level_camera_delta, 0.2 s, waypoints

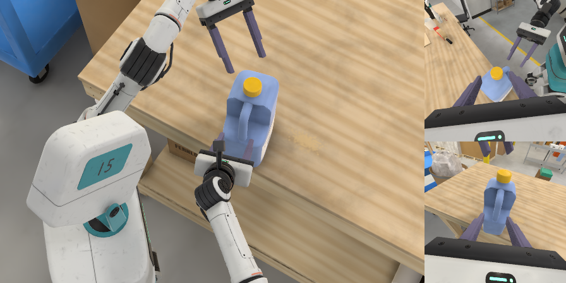R 39 1325 689, 22 58 79, 96 0 -26, 64. L 64 1204 851, 36 71 -61, -86 0 -51, 80. Camera 1552, -1 89 46, 100 1 0

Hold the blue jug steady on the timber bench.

R506500502501501500500 L500500498499503499500
